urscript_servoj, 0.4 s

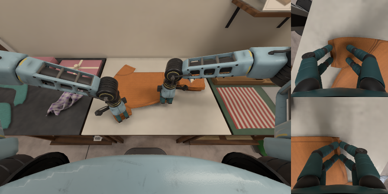R joints 105 36 -117 114 -86 69 74, 408 -109 37, 0 0 -100, -100 0 0, 0, tips 19 -9 132, 19 7 132, -19 5 132, -19 -9 132. L joints 113 41 -128 132 -92 62 119, 329 132 21, -1 0 -100, 84 54 0, 32, tips 19 24 131, 19 -24 131, -19 -24 131, -19 25 131. Torso joints 627. Base. Head 0 57. Camera 123 0 514, 54 0 -84, 0 -100 0
servoj([1.8346, 0.6244, -2.0380, 1.9888, -1.4947, 1.2040, 1.2956]) # right
rq_move(255) # right
set_thumb([0.019, -0.009, 0.132]) # right
set_index([0.019, 0.007, 0.132]) # right
set_middle([-0.019, 0.005, 0.132]) # right
set_ring([-0.019, -0.009, 0.132]) # right
servoj([1.9687, 0.7091, -2.2331, 2.3099, -1.6027, 1.0818, 2.0748]) # left
rq_move(182) # left
set_thumb([0.019, 0.024, 0.131]) # left
set_index([0.019, -0.024, 0.131]) # left
set_middle([-0.019, -0.024, 0.131]) # left
set_ring([-0.019, 0.025, 0.131]) # left
set_torso([0.627])
set_base([0.000, 0.000, 0.0000])
set_head([0.0007, 0.9986])

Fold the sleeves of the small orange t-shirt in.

servoj([1.8340, 0.6238, -2.0379, 1.9869, -1.4941, 1.2039, 1.2944]) # right
set_thumb([0.019, 0.025, 0.108]) # right
set_index([0.019, -0.040, 0.089]) # right
set_middle([-0.019, -0.039, 0.089]) # right
set_ring([-0.019, 0.035, 0.092]) # right
servoj([1.9516, 0.7013, -2.2421, 2.3009, -1.6236, 1.0694, 2.0817]) # left
rq_move(183) # left
set_middle([-0.019, -0.025, 0.131]) # left
